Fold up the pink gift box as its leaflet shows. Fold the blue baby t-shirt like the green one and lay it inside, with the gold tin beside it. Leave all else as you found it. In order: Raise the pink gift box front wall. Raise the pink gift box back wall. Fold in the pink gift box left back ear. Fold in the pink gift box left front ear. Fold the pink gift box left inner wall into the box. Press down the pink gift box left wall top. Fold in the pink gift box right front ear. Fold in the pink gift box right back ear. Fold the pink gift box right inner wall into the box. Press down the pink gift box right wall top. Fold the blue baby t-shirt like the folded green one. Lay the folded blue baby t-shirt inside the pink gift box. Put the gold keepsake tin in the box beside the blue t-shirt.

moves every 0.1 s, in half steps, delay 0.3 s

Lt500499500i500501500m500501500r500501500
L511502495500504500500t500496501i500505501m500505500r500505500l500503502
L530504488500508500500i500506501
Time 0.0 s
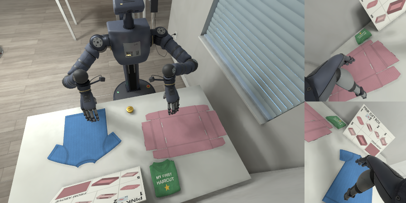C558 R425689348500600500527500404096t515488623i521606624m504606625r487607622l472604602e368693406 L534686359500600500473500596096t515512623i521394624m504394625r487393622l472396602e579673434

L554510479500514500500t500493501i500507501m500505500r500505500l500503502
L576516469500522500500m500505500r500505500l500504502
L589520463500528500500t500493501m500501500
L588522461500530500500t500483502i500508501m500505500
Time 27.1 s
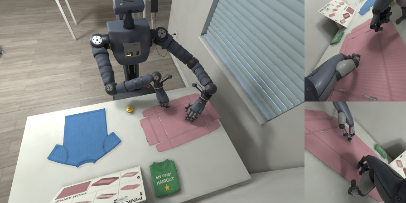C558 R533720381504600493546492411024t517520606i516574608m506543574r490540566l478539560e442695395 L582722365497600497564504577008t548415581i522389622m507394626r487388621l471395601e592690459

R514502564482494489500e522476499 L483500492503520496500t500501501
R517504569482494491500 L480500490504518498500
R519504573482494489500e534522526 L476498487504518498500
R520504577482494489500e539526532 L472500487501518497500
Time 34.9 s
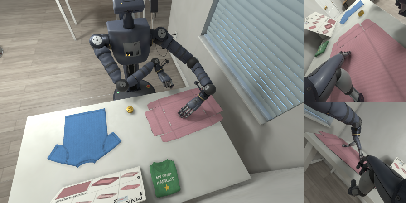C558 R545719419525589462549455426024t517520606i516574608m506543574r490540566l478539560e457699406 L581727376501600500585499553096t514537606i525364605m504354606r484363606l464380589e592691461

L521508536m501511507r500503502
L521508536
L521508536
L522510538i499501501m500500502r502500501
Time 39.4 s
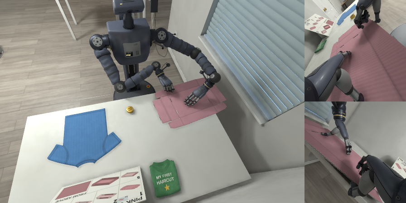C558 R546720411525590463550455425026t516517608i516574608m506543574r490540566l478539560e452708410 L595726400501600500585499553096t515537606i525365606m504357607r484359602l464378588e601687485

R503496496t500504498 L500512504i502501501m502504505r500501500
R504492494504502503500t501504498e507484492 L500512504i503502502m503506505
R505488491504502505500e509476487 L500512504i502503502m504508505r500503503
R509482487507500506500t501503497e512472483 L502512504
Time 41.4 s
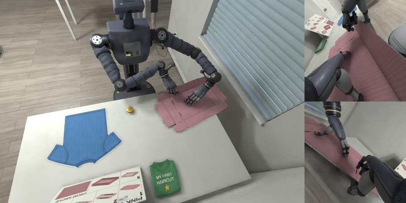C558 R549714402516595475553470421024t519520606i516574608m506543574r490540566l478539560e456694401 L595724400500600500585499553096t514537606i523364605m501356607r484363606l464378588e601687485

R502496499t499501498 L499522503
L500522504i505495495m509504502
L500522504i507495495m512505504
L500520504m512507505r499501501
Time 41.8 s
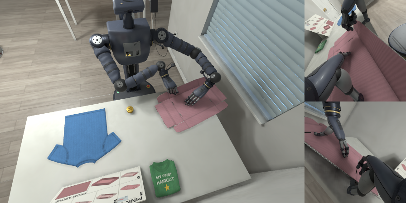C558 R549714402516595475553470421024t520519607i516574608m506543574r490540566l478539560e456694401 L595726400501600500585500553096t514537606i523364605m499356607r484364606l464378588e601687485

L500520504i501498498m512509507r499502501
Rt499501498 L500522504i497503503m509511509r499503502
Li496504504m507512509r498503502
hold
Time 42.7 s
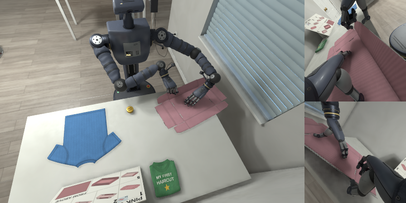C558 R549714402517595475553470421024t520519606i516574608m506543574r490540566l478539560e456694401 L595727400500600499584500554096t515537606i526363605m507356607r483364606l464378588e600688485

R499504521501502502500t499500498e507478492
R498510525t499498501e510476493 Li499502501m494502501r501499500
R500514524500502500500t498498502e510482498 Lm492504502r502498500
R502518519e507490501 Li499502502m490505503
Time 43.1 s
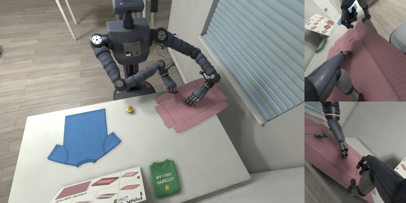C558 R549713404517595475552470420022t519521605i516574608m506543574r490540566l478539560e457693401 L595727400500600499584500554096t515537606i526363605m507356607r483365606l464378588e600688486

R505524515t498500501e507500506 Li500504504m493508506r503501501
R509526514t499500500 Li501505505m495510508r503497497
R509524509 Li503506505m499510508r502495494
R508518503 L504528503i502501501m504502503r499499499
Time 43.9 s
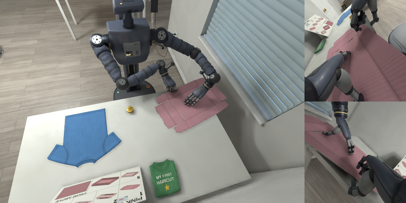C558 R550720411516595474551469420024t517520606i516574608m506543574r490540566l478539560e460691402 L595727400501600499585500552096t514537605i524364605m503355606r485360604l464378588e600688485

Li501507506m504513510
hold
R503504496
R505504496
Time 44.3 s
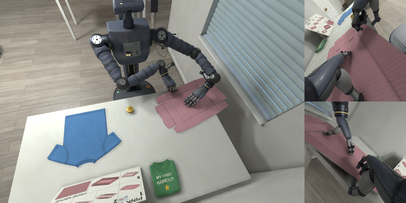C558 R550720411516595474551469420024t517520606i516574608m506543574r490540566l478539560e460691402 L595727400500600499584500554096t515537606i528365606m507356607r483359602l464378588e600688485

hold
hold
hold
R505508497503500501500
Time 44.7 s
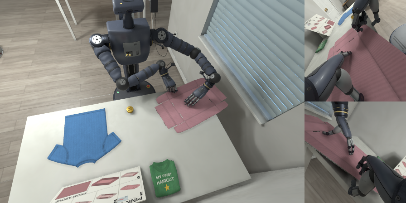C558 R550720411516595474551469420024t517520606i516574608m506543574r490540566l478539560e460691402 L595727400500600499584501554096t515537605i527366607m507356608r483359601l464378588e600688485

R506514495504500503500
R508516489506500504500
R510516484507500506500
R512512479
R515504475503500501500
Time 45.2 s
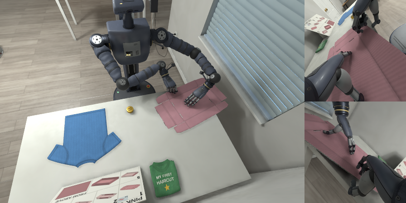C558 R551721411516596475552471419024t517520606i516574608m506543574r490540566l478539560e460691403 L595727400500600499584501554096t515537605i527366607m507356608r483359601l464378588e600688485

R514492478503500501500
R511484482503500501500
R510478484503500501500e506478493
R511476482e507464488
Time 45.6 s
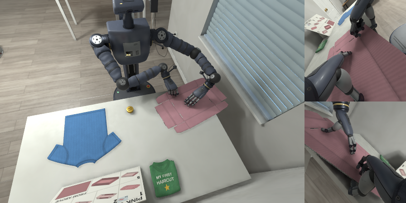C558 R553723407513597479552475418024t517520606i516574608m506543574r490540566l478539560e460691403 L595727400500600499584501554096t515537605i527366607m507356608r483359601l464378588e600688485

R513476481501500502500e507458486
R512478479e507466490
R515480475503500501500e506474493
R516482473e506472493
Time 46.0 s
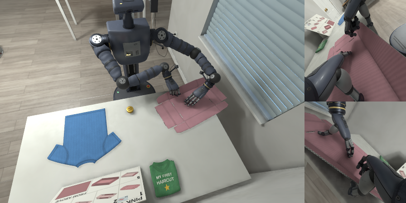C558 R555719404513597480553477418026t517518607i516574608m506543574r490540566l478539560e461687401 L595727400500600499584501554096t515537605i527366607m507356608r483359601l464378588e600688485

R518484472503500501500t499503498e506468493
R518488472e506470495
R515492475503502501500t499504497
R511496482
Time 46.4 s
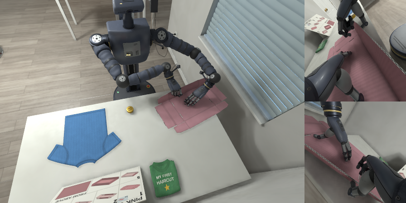C558 R557715399512598481553478418026t517517608i516574608m506543574r490540566l478539560e462681399 L595727400500600499584501554096t515537605i527366607m507356608r483359601l464378588e600688485

R507498488t500504497
hold
hold
Rt501503497
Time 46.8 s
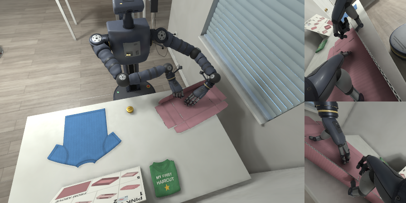C558 R559714396512598483552479417025t517518607i516574608m506543574r490540566l478539560e463677399 L595727400500600499584501554096t515537605i527366607m507356608r483359601l464378588e600688485

hold
R507500490
R509500487501500502500
R511500482
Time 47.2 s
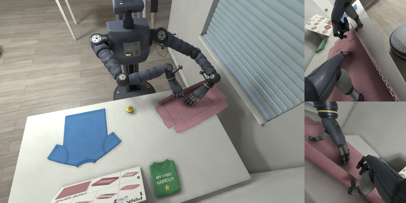C558 R559714396512598483552479417024t517519606i516574608m506543574r490540566l478539560e463677399 L595727400500600499584501554096t515537605i527366607m507356608r483359601l464378588e600688485

R514502478t500502498
R515504475
R515506475t501501499
R512506479
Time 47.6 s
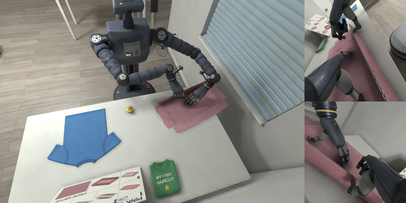C558 R560713394511598483553480418023t518520605i516574608m506543574r490540566l478539560e464677399 L595727400500600499584501554096t515537605i527366607m506356608r483359601l464378588e600688485

R508506485t501500499
R507506490
hold
hold
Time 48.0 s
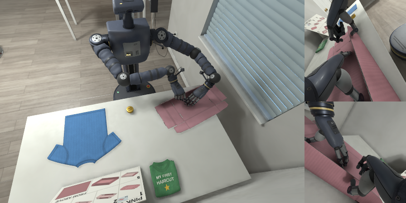C558 R562714390511598483553480417023t520520605i516574608m506543574r490540566l478539560e464676400 L595727400500600499584501554096t515537605i527366607m506356608r483359601l464378588e600688485

Rt500499500
hold
R504502498
R499500503t500499500
R496498511
R492498515
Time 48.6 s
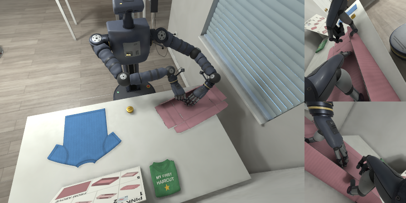C558 R562714390511598483553480417024t520520605i516574608m506543574r490540566l478539560e465676400 L595727400500600499584501554096t515537605i527366607m507356608r483359601l464378588e600688485

R491500518
R490504520e496496495
R490508520498500501500e496500497
R491508518e495504498
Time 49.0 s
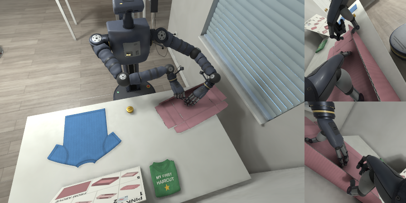C558 R560712393511598483553480418025t520519606i516574608m506543574r490540566l478539560e464676399 L595727400500600499584501554096t515537605i527366607m507356608r483359601l464378588e600688485

R493510514
R496508511500500500500
hold
R502504499
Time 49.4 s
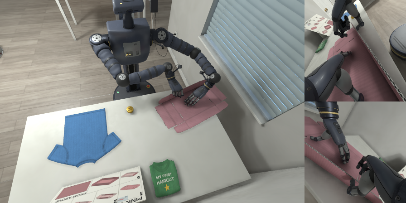C558 R558713398511598482553479418025t520519606i516574608m506543574r490540566l478539560e463677399 L595727400500600499584501554096t515537605i527366607m507356608r483359601l464378588e600688485

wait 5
Rt501500500
hold
hold
R506502493
R509502487
R513500481t499500500
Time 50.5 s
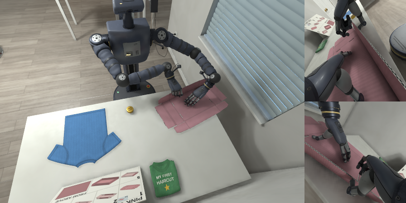C558 R557714399512598482553478418025t521519606i516574608m506543574r490540566l478539560e463677399 L595727400500600499584501553096t515537605i527366607m507356608r483359601l464378588e600688485

R515500475503500501500
R515504471
R512508470
R512510468t499501500
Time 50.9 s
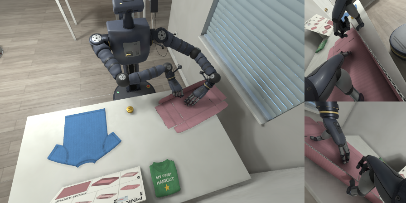C558 R558713396512598482553479418025t521518606i516574608m506543574r490540566l478539560e463677399 L595727400500600499584501554096t515537605i527366607m507356608r483359601l464378588e600688485

R511514466
R512518468t498502500
R510522469
R511524471t497502499
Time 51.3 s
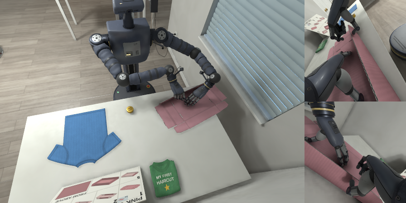C558 R561714391511598483553480418026t522518606i516574608m506543574r490540566l478539560e464677399 L595727400500600499584501554096t515537605i527366607m506356608r483359601l464378588e600688485

R510524473t497502499
R510522478t497503499
R508524479t497503500
hold
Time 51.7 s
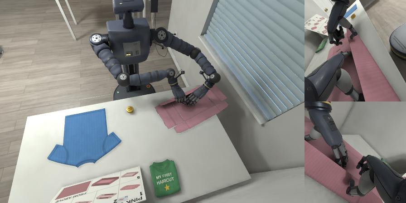C558 R563717387511598483553480418026t521518606i516574608m506543574r490540566l478539560e464678400 L595727400500600499584501554096t514537605i527366607m506356608r483359601l464378588e600688485

Rt498503499 L502532504
R502520481499502503500 L502534504
hold
hold
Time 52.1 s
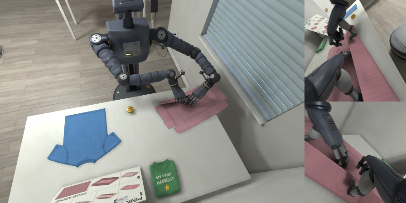C558 R563717386512598483553480418025t519518606i516574608m506543574r490540566l478539560e465678401 L595727400500600498584501554096t514537606i526366607m505357608r483359601l464378588e600688485

R503514483
R503510488t497503500e498494496
R501502493
R499494498
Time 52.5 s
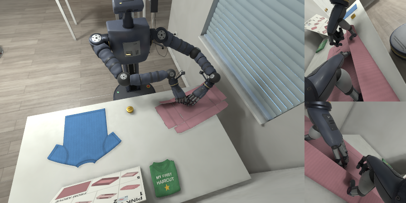C558 R563717386511598484553480418025t520519606i516574608m506543574r490540566l478539560e465678401 L595727400500600498584501554096t514537606i526366607m505356608r483359601l464378588e600688485

R494490507 L501532506
R492490515
R489492518
R490496520 L501530506
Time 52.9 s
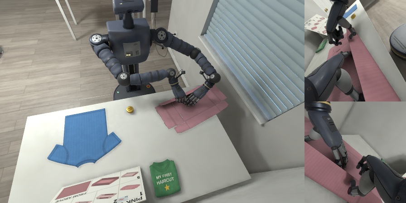C558 R563716387511598483553480418024t517520606i516574608m506543574r490540566l478539560e465676400 L595727400500600499584501554096t515537605i527366607m506356608r483359601l464378588e600688485

R488500521
R488502521500500500500
R489506523
R489508523500500500500t501500500
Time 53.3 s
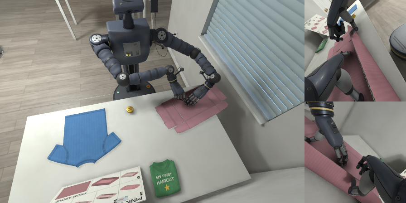C558 R560713392511598483553480418023t517521606i516574608m506543574r490540566l478539560e464676399 L595727400500600499584501554096t515537605i527366607m506357608r483359601l464378588e600688485

R489510523499500498500
R490512522t500499500e497502499
R494512516
R497508508
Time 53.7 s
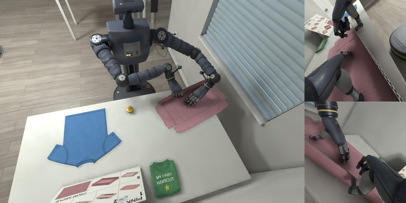C558 R557714397512598482553479418023t517521606i516574608m506543574r490540566l478539560e462678399 L595727400500600499584501554096t515537605i527366607m506357608r483359601l464378588e600688485

R499508503
hold
R504502498498500501500t500499500
R504502498
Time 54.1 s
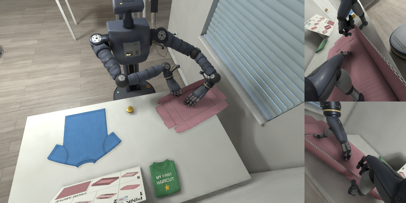C558 R555715400512598482552478418023t517520606i516574608m506543574r490540566l478539560e462678398 L595727400500600499584501554096t515537605i527366607m506356608r483359601l464378588e600688485

hold
R502500499 L501528506
R501482502 L501514506
R500464504 L501496506
R497452508501496502500e499460489 L500466504i497498498m498501499r501505505
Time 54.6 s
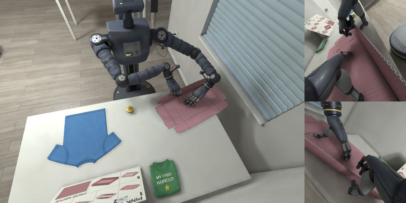C558 R555716400512597481552477418024t517519606i516574608m506543574r490540566l478539560e462678398 L595727400500600499584501554096t515537605i527366607m506356608r483359601l464378588e600688485

R494450507502490504500e492446482 L501440497505498496500i494494494m493498496
R491466500502478504500e481458478 L502424481503486496500i496495495m492494494
R491486495502476504500 L502438475504480498500i500499499m498498500
L499470483502486499500m502503505
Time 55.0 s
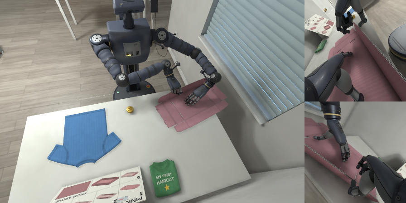C558 R555709401512598481554478418024t517519606i516574608m506543574r490540566l478539560e462674397 L595724400500600501585499553096t515537607i527369610m508363613r483360602l464378588e601687485

R500500500501496502500 L500494496500496500500m503504506
Lm502501503
hold
Lm500497499
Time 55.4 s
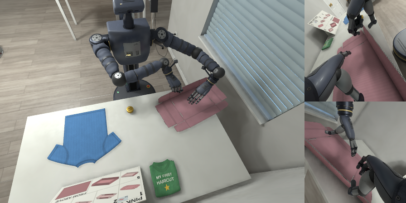C558 R554705401512598484564480426024t517519606i516574608m506543574r490540566l478539560e458669394 L595712396501600503579497561096t515537607i524364605m502358609r484364606l464378588e601683481

B501500502
R500500500 L500500500m500499500 B504500513
B509500530
R503500501 L503500501 B514501548
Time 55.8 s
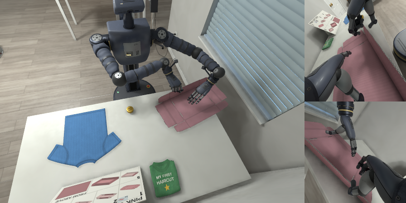C558 R554704401511598484565480426024t517519606i516574608m506543574r490540566l478539560e458669394 L595712397501600502579498561096t515537607i525365606m504359612r484364606l464378588e602683481

R504502503 L504502503 B517501560
L504502503 B519501564
R501500502 B519501561
B516501553
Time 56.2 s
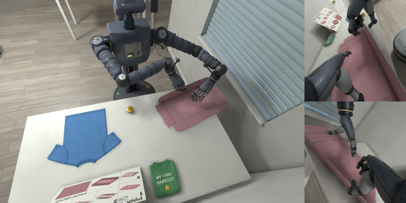C558 R562704405513598485570480431024t517519606i516574608m506543574r490540566l478539560e467669390 L604711404501600503574497567096t515537607i525365606m504357612r484364606l464378588e603683489

B511501539
B506500521
R496498500 L496498500
L496498495
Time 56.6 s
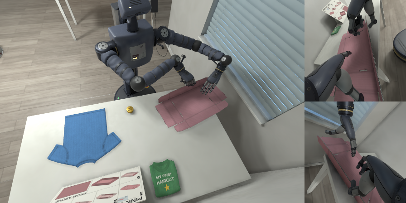C558 R580705417515598488581481445024t517519606i516574608m506543574r490540566l478539560e489669386 L621712423500600503561498579096t515537607i525365606m504357612r484364606l464378588e605683507

R496500497
hold
hold
hold
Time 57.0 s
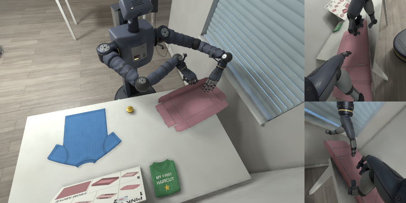C558 R583704420516598488583480448024t517519606i516574608m506543574r490540566l478539560e494669385 L624712428500600503558498582096t515537607i525365606m504357612r484364606l464378588e605683511

hold
Lt501500500
Lt520486508i501499499m500499499
Lt551456509i501496496m500496497r499498498
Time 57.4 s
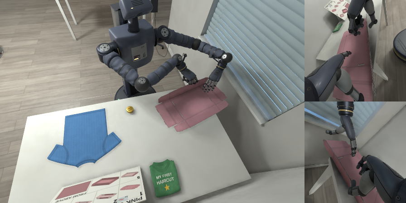C558 R583704420516598488583480448024t517519606i516574608m506543574r490540566l478539560e493669385 L624712427500600503558498582096t515537607i525365606m504357612r484364606l464378588e605683510

Lt565422495i501495494m500492493r499495495l498499499
Lt545399471i501495494m500492492r499493493l497499498
Lt498400458i501495494m500493493r499493493l497498496
Lt474432468
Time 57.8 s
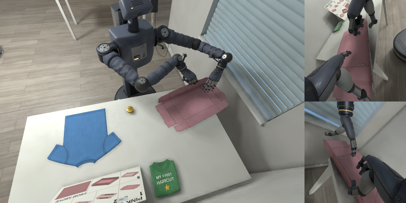C558 R583705420516598488583480448024t517519606i516574608m506543574r490540566l478539560e493669385 L624712427500600503558498582096t536523614i525363605m504356611r484363606l464378588e605683510

Lt478469486i501499499
Lt489491496i500510508m500505504r500501501l499498497
Lt499501502i498532516m500524515r501513510l500503502
Lt501503504i497549510m501550516r502537517l503519511
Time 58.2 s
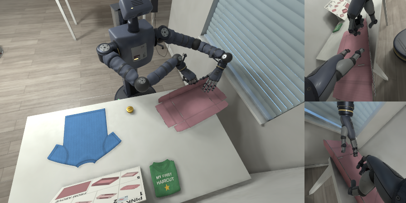C558 R583705420516598488583480448024t517519606i516574608m506543574r490540566l478539560e493669385 L624712427500600503558498582040t572407578i526357597m504346602r483355598l461378587e605683510

Lt502505505i497547499m501558505r503556510l506539510
Lt503504503i498530494r503548500l506544502
Lm500518495r502530491l504532493
Li500505498m500508496r501512494
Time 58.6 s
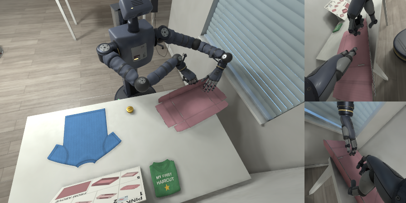C558 R583704420516598488583480448024t517519606i516574608m506543574r490540566l478539560e494669385 L624712427500600503558498582005t562400576i525388612m504372617r484370609l462383592e605683510

Ll501506496
Rt503496507i504494503m500496502r500497503l502498503 Lm500503498
Rt505491509m500500507r499501508l501502507 Ll500501499
Rt505485508i504493503m499503509r499502509l499501508
